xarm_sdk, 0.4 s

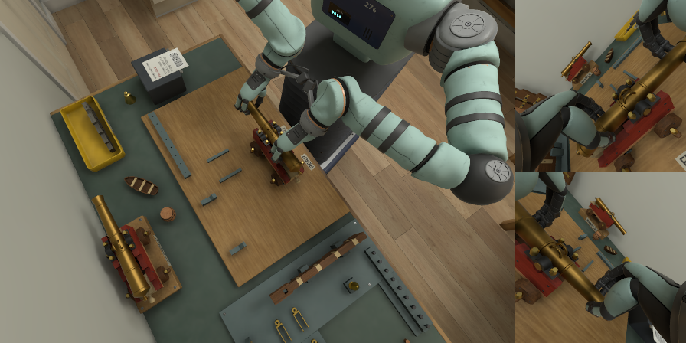R 433 -54 114, 0 0 -100, 98 -22 0, 18, tips 13 23 104, 18 54 105, 3 53 105. L 467 93 115, -2 0 -100, -98 22 2, 27, tips 13 -20 105, 18 -59 105, 3 -60 105. Base. Camera 734 213 770, -26 -19 -95, -68 73 4
right.set_servo_cartesian([432.7, -54.0, 114.2, -179.8, 0.1, 77.2])
right.set_gripper_position(193)
right.move_thumb(13.1, 22.6, 104.2)
right.move_index(18.0, 53.7, 104.8)
right.move_middle(3.2, 53.4, 105.0)
left.set_servo_cartesian([466.7, 92.6, 115.4, 178.9, -0.3, -102.8])
left.set_gripper_position(285)
left.move_thumb(12.6, -19.6, 104.6)
left.move_index(17.7, -58.7, 105.1)
left.move_middle(3.1, -59.6, 105.1)
base.move(0.0, 0.0, 0.0)

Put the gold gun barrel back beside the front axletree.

right.set_servo_cartesian([432.9, -53.7, 107.6, -179.8, 0.1, 77.2])
right.set_gripper_position(41)
right.move_thumb(13.9, 32.3, 101.5)
right.move_index(17.7, 48.9, 103.4)
right.move_middle(3.4, 49.6, 103.5)
left.set_servo_cartesian([466.8, 92.5, 109.1, 178.9, -0.3, -102.8])
left.set_gripper_position(128)
left.move_thumb(13.9, -29.1, 102.5)
left.move_index(17.3, -53.5, 103.6)
left.move_middle(3.2, -56.2, 104.2)
